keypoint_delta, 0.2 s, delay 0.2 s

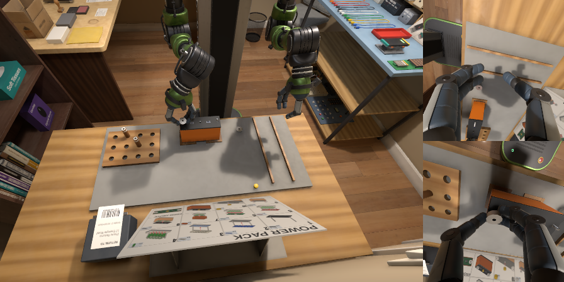R -90 560 454, 0 100 0, 89 0 45, 18, tips 0 -19 145, 12 16 146, -12 17 147. L 297 529 488, -1 100 -1, 25 -1 -97, 33, tips 0 25 145, 12 -25 147, -12 -24 147. Base. Camera 688, 3 84 55, 100 -3 0

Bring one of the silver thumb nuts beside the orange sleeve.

R499499500504499502496499498t500499500i500501500m500500500 L479502501501500496498500505t500500500i500500500m500500500 B500500500
